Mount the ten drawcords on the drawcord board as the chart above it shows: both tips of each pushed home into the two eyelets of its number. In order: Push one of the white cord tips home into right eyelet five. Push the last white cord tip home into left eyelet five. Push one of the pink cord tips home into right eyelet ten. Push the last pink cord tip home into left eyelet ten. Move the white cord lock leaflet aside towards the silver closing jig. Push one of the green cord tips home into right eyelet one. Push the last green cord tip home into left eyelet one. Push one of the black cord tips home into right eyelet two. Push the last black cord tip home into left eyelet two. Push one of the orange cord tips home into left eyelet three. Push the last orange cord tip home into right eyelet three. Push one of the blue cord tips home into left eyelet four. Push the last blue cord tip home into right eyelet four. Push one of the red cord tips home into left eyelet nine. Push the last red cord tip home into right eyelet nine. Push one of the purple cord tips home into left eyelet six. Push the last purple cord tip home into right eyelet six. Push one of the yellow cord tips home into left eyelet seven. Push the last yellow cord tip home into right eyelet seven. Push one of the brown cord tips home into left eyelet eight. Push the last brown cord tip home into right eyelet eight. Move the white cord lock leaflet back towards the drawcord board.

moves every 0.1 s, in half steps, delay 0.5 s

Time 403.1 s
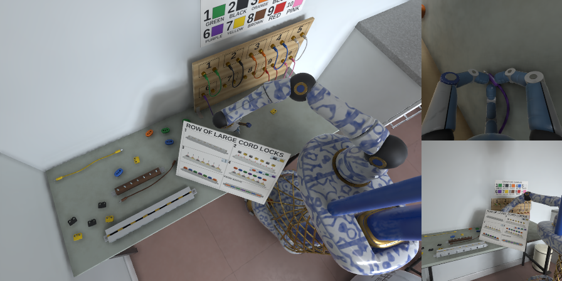C566 R543756383539584539442555440011t500487633i512505632m488506632e583654366

R494460503488500512500t500503498i493498496m506498496
R493462505484500516500i493497495e539468535
R493470505484500516500t500502499i492497495m507498496e539474533
R496482503489500510500t500502499i491496494m508498495
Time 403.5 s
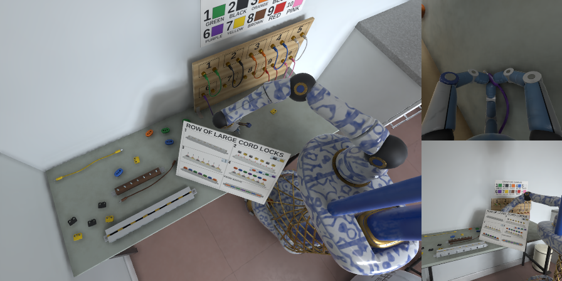C566 R543756383539584539442555440010t500487632i512505633m489505633e584654366

Rm509498494
hold
Rt500501500
hold
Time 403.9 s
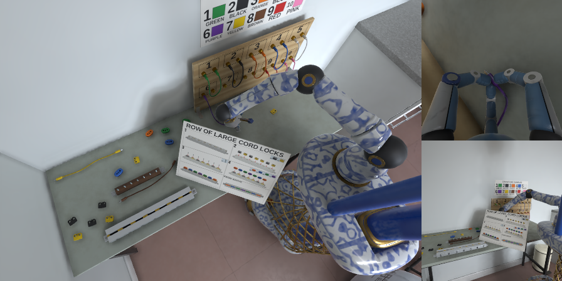C566 R541749384530590531437544436008t500490630i512505632m489505632e591646372

Ri490497493
R498500500
hold
Rm510499494
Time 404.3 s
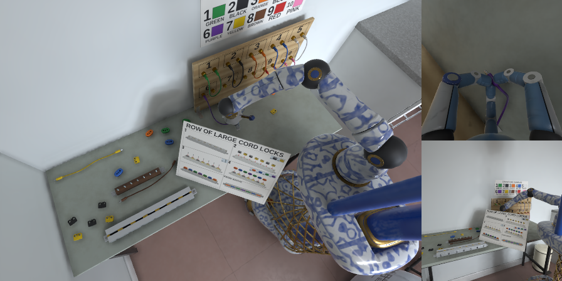C566 R541748384528592529436540434007t500491630i512505633m489504632e592646373

Rt500500501
hold
Ri490498493
R498498498498494500500
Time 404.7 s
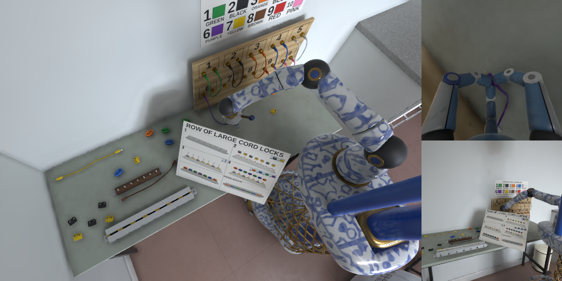C566 R541748384528592529436540434007t500491630i512505633m489504632e591646373

R490494501498486500500
R478488503500468498500
R462480506499446494500
R451474507503428490500
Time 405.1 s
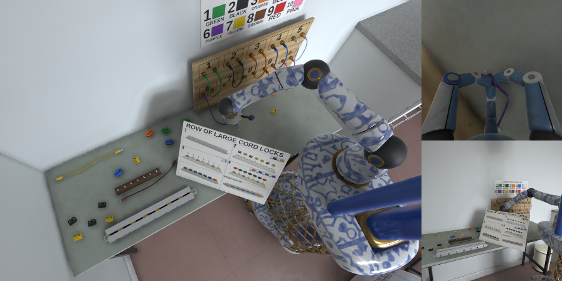C566 R541748384528592529436540434007t500491630i512505633m489504632e591646373

R443468510506416487500i489498493m511500494e490488485
R445464508510412486500t500499501e494480487
R455462509516416487500e500470488
R469458511527422488500m510500494e506458487
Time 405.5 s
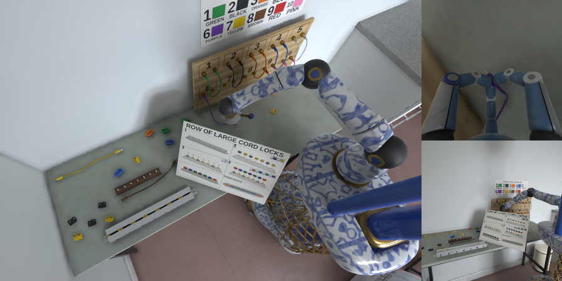C566 R537746384524592532449540424007t500491630i512505633m489504632e591645371

R483454509533430489500i489498492e510450486
R490454512533440491500
R488458518531452493500t500500501
R484466527525466494500
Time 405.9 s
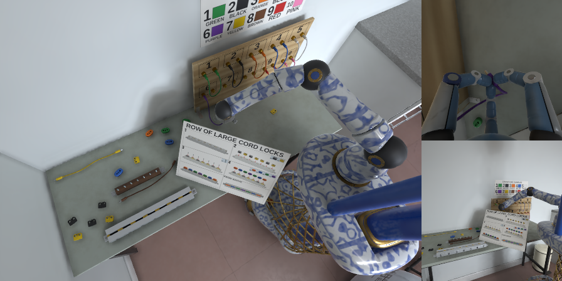C566 R525740386508588546504546411007t500491630i512505633m489505632e589640368

R479472533518480497500
R479480537510490499500t500504498i491496494m509496495
R483486533
R487492524
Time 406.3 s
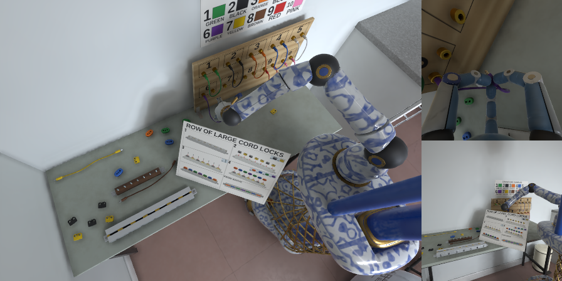C566 R521730389487576564546562436007t500490631i512505632m489505632e591631365

R492494515i490496494
hold
R498498502
Ri490495493
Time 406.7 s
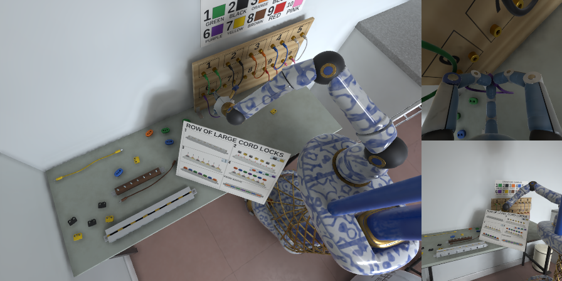C566 R516725397479569570556567450007t500491631i512505633m489505632e591630365

R500500500
hold
hold
R500496502498498498500
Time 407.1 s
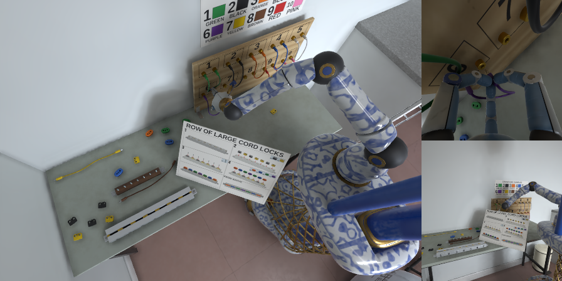C566 R515724399479569570555567450006t500491630i511505633m489504633e591630365

R499494506493494497500
R499494508493494495500
R497496508493496495500
R495498509
R496498511e505508509
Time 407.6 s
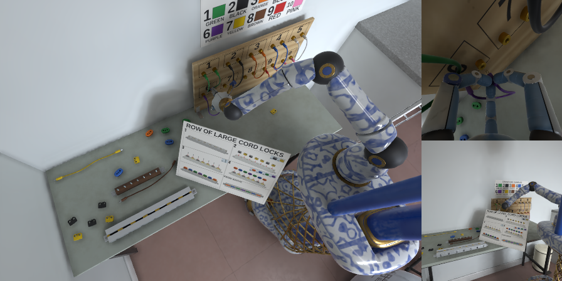C566 R515724399479569569556566450006t500491630i511505633m489504633e592630365

R496500511
R496500511
R496498511
R496498511t500502499i490495493
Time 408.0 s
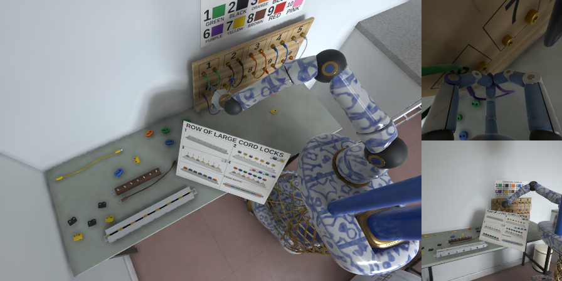C566 R514723401479573565559563449006t500492630i511505633m489504633e593629367

Rm510497493
hold
hold
R500500502t500501500m509497494
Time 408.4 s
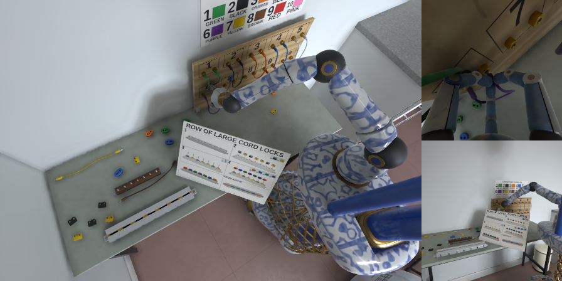C566 R513723403479573565559562449005t500493629i511506633m489504633e593631368

R502500500t500497501i495498496m505500496
Rt500491503i502502499m498503499
R502500502502500502500t500488504i505504500m495505500
R502500500507498505500t500490503i506504500m495506501
R502502498516498510500t500495501i505503500m495505501
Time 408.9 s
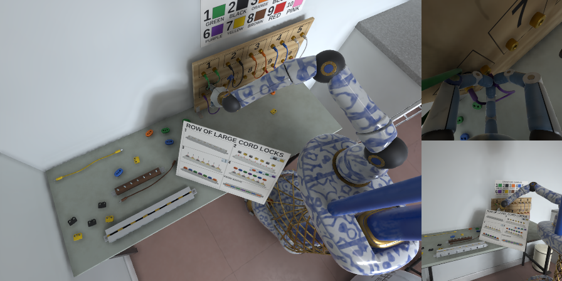C566 R513723403479573565559562449005t500493629i511506633m489504633e593631368

R501504496527498516500i502501500m498502500
R501506496535498521500
R501508496538496525500e474526488
R503508495538496523500e475536492
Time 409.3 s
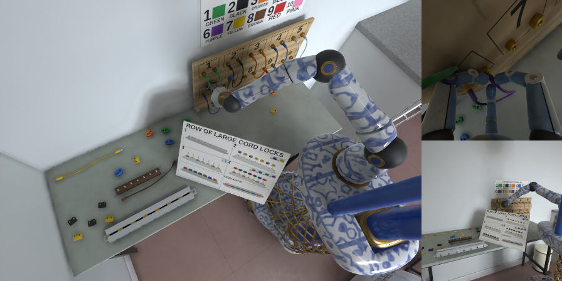C566 R513723403478571567559564451018t500482633i515508633m485508633e593631367

R501508496531496520500
R499504496522498515500t500504500i497499500m502498500
R502502498511498508500t500506500i496498500m504497500
Ri496497500m504497500
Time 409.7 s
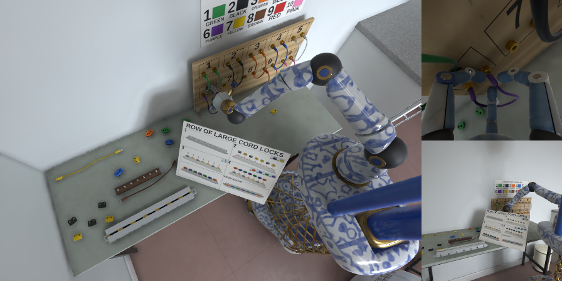C566 R513724403468551580549581468023t500481633i517510633m483510633e589633364

Rt500505500i496497500m505497500
Rt500504500i495497500m505498500
Rt500499500i500500499m505498500
Ri500500499m505497500
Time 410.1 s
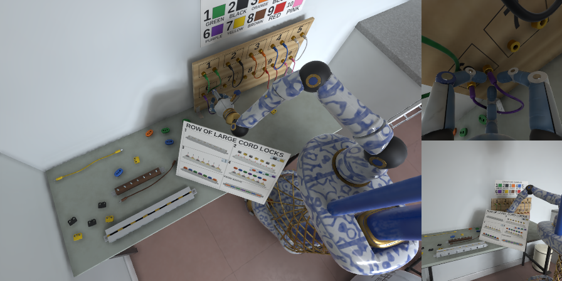C566 R513724402461534586540590483018t500484633i515509633m484509633e586638363

Rm505497500
Rt500506496i492495495m506497495
Rt500511494i486492491m510494491
Rt500512492i484491488m511494488
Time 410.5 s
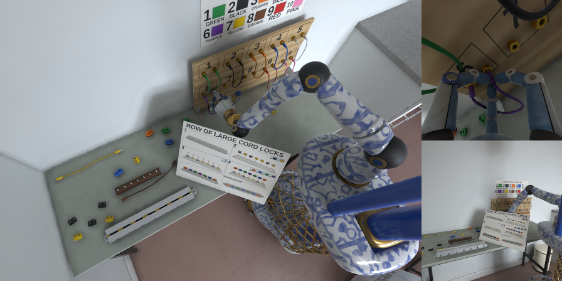C566 R514724402461533586540590483010t500487633i512508634m490506633e586639363

Rt500513492i485491488m512493489
Rt500514491i484490487m514493488
Rt500515489i483489485m515493486
Rt500516489i482488484m516492485
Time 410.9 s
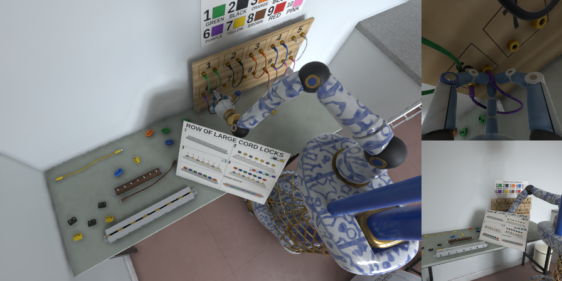C566 R514724403461533586540590483008t500486633i512507632m493504632e586639363

hold
hold
R501506504502500502500
R499506506505500503500
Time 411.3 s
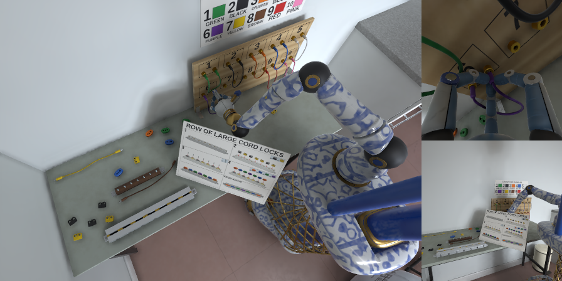C566 R513724402461533586540590484006t500487633i510507632m493503631e586638363

R497506510506498501500
R496506517504498501500
R495506521
R493506523
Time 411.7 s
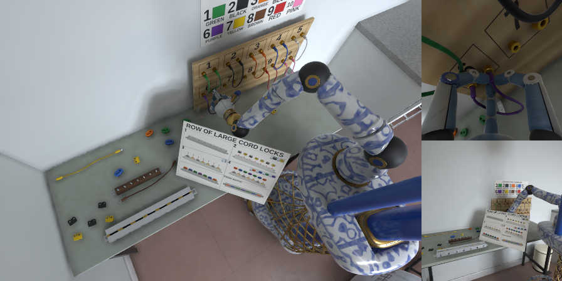C566 R513724403461531586539591485006t500487633i510507632m493503631e585639363

R494506525
R495506521
hold
R495504519
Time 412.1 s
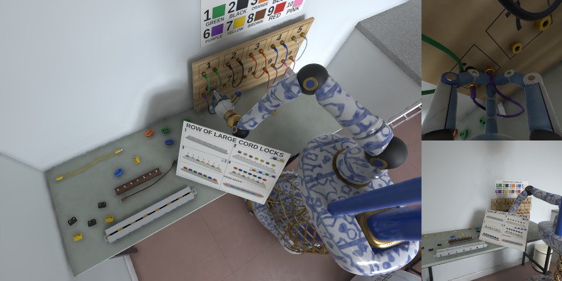C566 R513724403459528587538592489006t500487632i510507631m492503631e585640363

hold
hold
R497506519t500513492i485489488m514493489
R498506516t500503497i495495495m503499496
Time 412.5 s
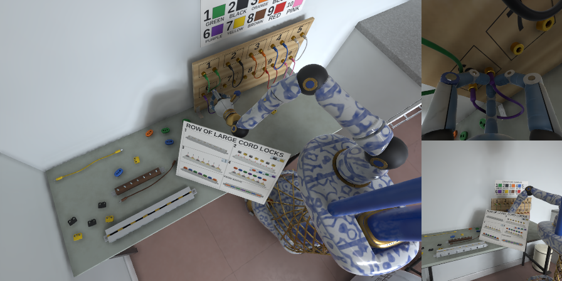C566 R512724404459528587538592489006t500487632i510508631m492503631e585641363

R498504514t500491500i508502500m490507501
R499504510t500487501i513505501m486509502
R502502502t500485503i515506502m484510503
R506500489t500492501i509504502m490506502
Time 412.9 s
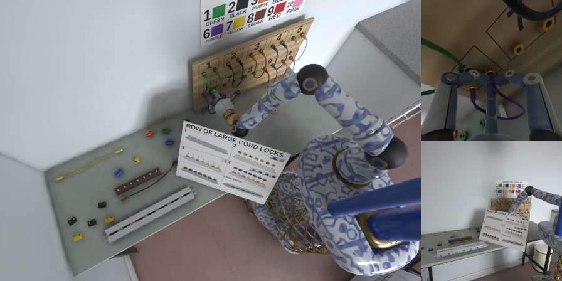C566 R512724404459528587538592489007t500488632i510508631m492503630e585641363

R506500485t500498500i503502501m496502501
R508500485t500501500
R513500476i499500500m501500500
R520500469e500496498
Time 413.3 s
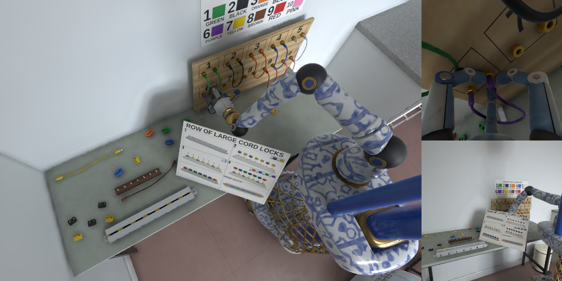C566 R513725406460528587538592488030t500476632i520511632m481511632e585641363

R525494466e502492500
R528490472
R525488480
R521490489
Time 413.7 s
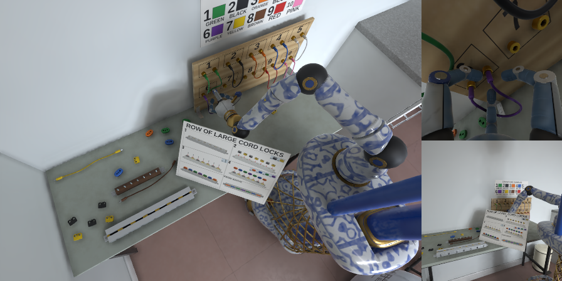C566 R514725402459528587538592488037t500474633i523513632m477513633e584640362

R512494496
R504496499
hold
hold
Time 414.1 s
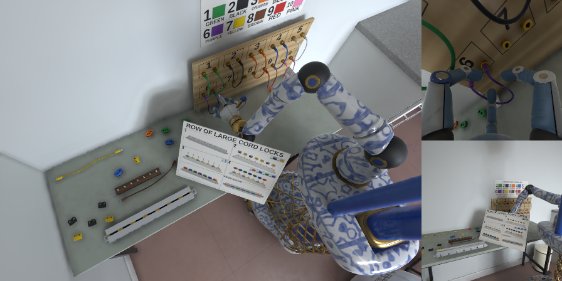C566 R520723396459528587538592488036t500474633i522513632m477513633e585637362

R500488500494502503500t500502500i498499500m502499500
R502470500486504504500t500501499i498499499m502499499
R504442499473508508500t500506497i492495496m508495496
R502416500459512512500t500500499i500499500m501499500e570410510
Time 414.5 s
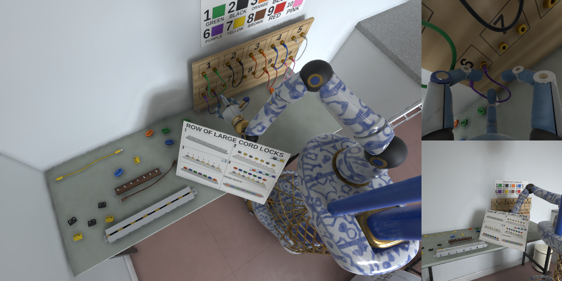C566 R521722395459528587538592488036t500474633i522513632m477513633e586636362

R502394502449516513500t500505498i493496497m507496497e590400505
R502382502443520514500t500499502i501501502m499501502e596402494
R502386498445522512500t500502500i496498499m504498499e585420488
R502400498453522509500t500499502i503502502m497502502e563446491
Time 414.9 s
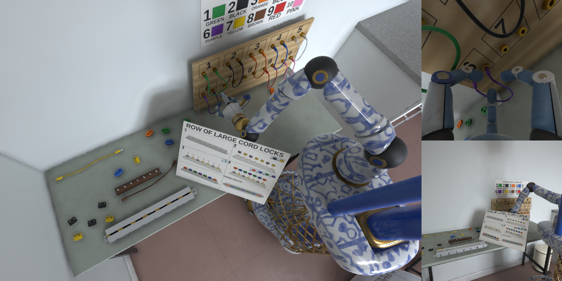C566 R522716395461536585534591478031t500476632i520512631m480512632e590628363

R500428498467516507500
R498456500478510503500
R498480500
R500494502496502501500
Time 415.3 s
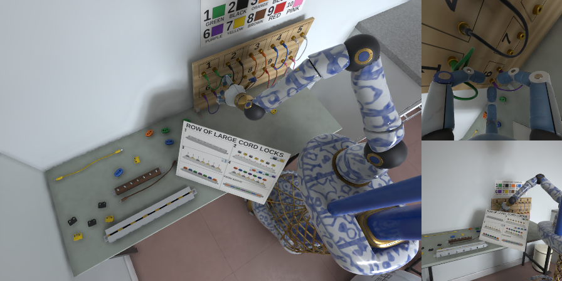C566 R522694394467562572520579442024t500479632i517510631m483510631e609609362

hold
hold
hold
B496502500
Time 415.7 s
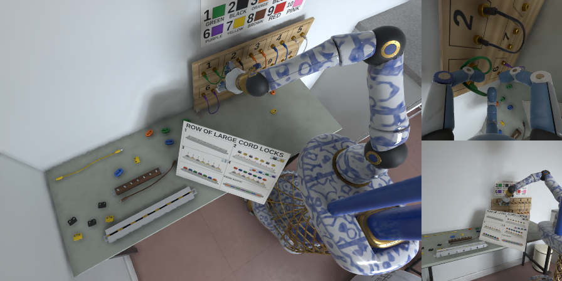C566 R522683394471572563513568428028t500478633i519511632m481511632e614604361

B489505500
R499498496 B481509500
B474512501
B467515500
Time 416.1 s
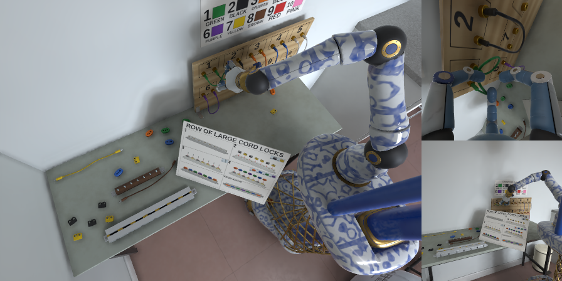C566 R522683394471573562512567427028t500478633i519511632m481511632e615604361

B462517500
B458519501
B455521501
B454522500
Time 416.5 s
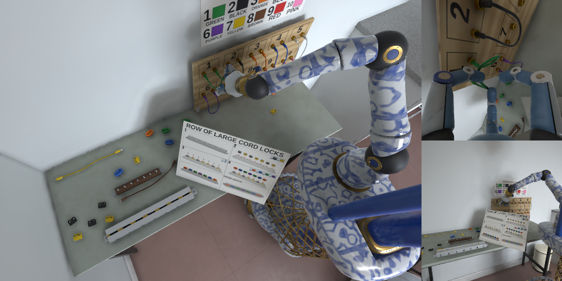C566 R521683386471573562512567427028t500478633i519511632m481511632e613604353

B454521500
B455520501
B458519501
B463517500
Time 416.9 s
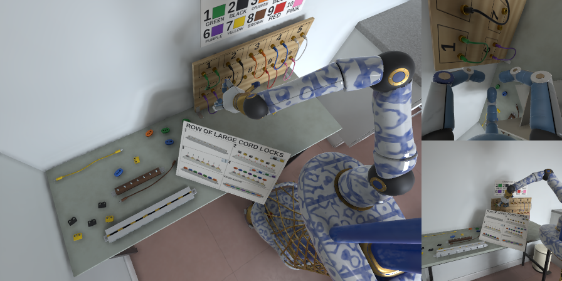C566 R518683367471573562512567427028t500478633i519511632m481511632e611604334

B469514500
B475511500
B483508501
B491504500
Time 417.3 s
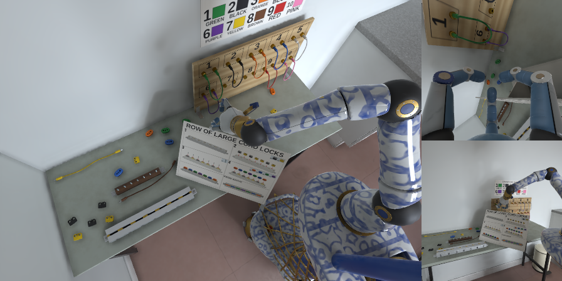C566 R516683346471572562512568427028t500478633i519511632m481511632e608604314

B497503500
B499506500
B498513500
B496519501
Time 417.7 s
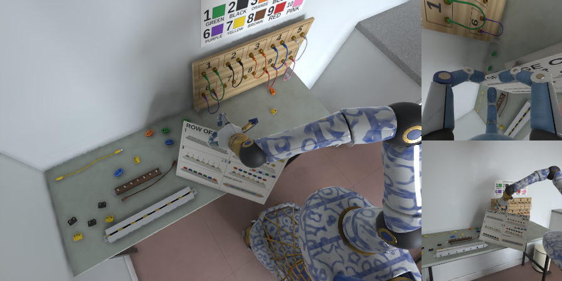C566 R514683334471572562512568427028t500478633i519511632m481511632e607604302

B495525501
B494530501
B493535500
B492539501
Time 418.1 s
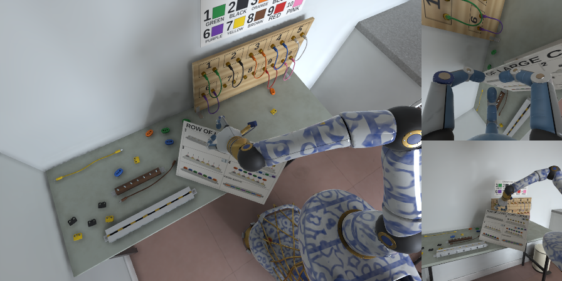C566 R512683332471573562512567427028t500478633i519511632m481511632e604604300

B492542501
B491543501
B491544501
B491544501
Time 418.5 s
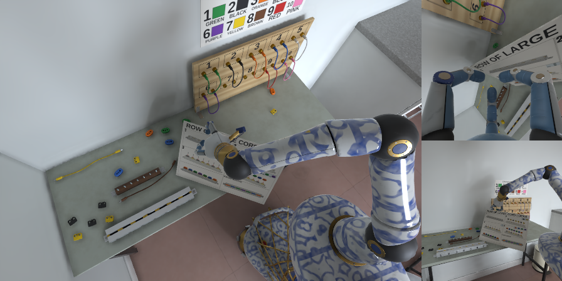C566 R500683326471573562513567427028t500478633i519511632m481511632e593604294

B491543501
B492540501
B493537501
B493533500
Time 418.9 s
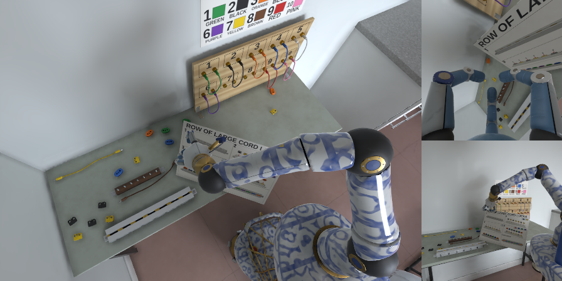C566 R484683316470573562513567427028t500478633i519511632m481511632e577604285

B494528500
B495523501
B497517501
B498510500
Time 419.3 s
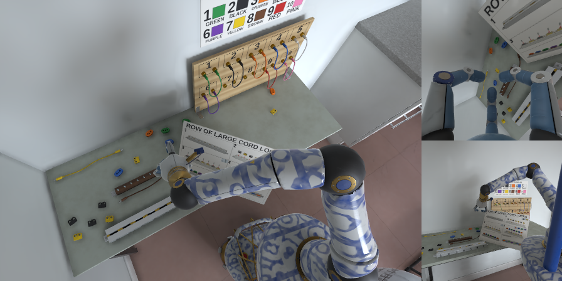C566 R469683307470573562513567427028t500478633i519511632m481511632e561604276

B500505500
B503508500
B507517500
B511528500
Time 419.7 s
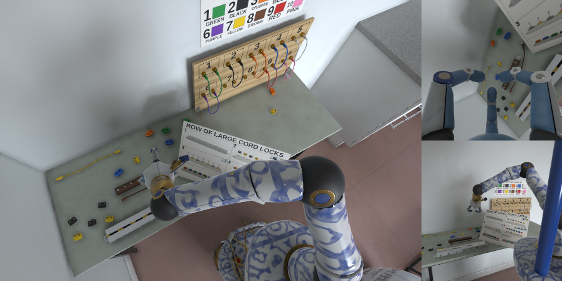C566 R459683302470573562513567427028t500478633i519511632m481511632e552604271

B515537500
B519546501
B522553501
B524558501
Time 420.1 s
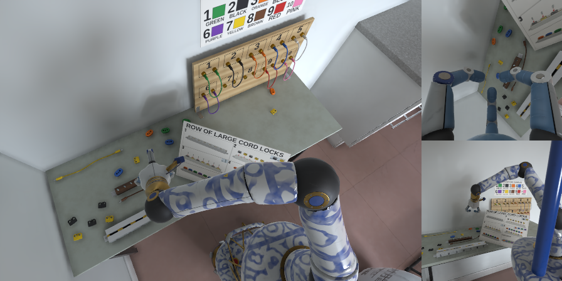C566 R455683302470573562513567427028t500478633i519511632m481511632e548604271

B526562501
B526563500
B525561500
B524558501
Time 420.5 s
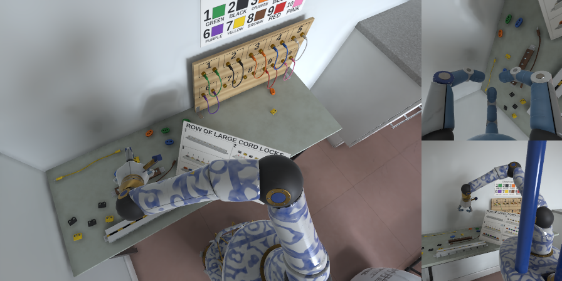C566 R435683303470573562513567427028t500478633i519511632m481511632e528604272

B522553501
B519546500
B515537500
B511527501
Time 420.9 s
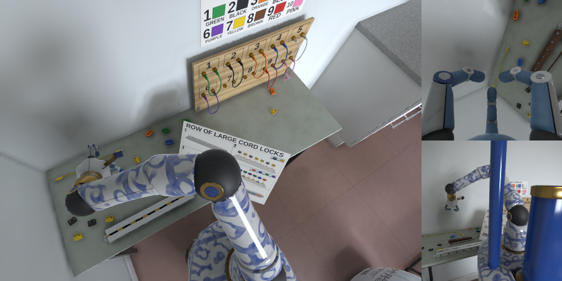C566 R406684305470573562513567427028t500478633i519511632m481511632e500604274

B507516501
hold
hold
hold
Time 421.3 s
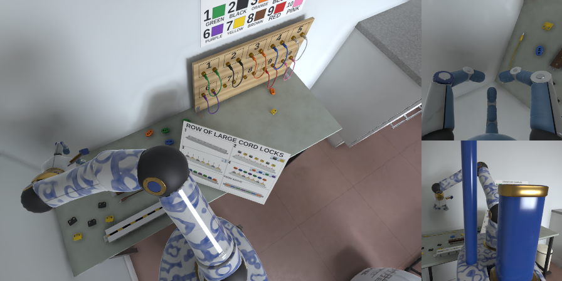C566 R385684307470573562513567427028t500478633i519511632m481511632e478604276

hold
hold
hold
hold
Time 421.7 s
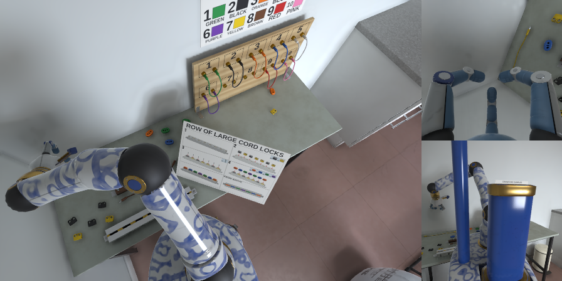C566 R381683307470573562513567427028t500478633i519511632m481511632e474604276

hold
R503506504495508505500
R505516509488518512500
R509532521477534522500
